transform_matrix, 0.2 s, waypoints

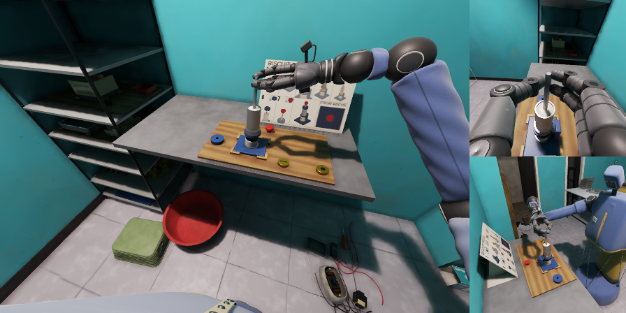R 685 162 282, -6 97 -24, 100 6 1, 5, tips 0 -14 176, 15 14 177, -15 14 177. Base. Camera 134 27 472, 68 27 -68, 37 -93 0
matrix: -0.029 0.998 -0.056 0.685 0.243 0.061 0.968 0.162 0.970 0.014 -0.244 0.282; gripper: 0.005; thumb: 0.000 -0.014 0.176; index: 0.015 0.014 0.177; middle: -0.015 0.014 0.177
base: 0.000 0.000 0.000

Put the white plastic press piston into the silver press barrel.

matrix: -0.028 0.998 -0.056 0.685 0.243 0.061 0.968 0.163 0.970 0.014 -0.245 0.249; gripper: 0.000; thumb: 0.000 0.008 0.164; index: 0.015 -0.002 0.170; middle: -0.015 -0.004 0.169
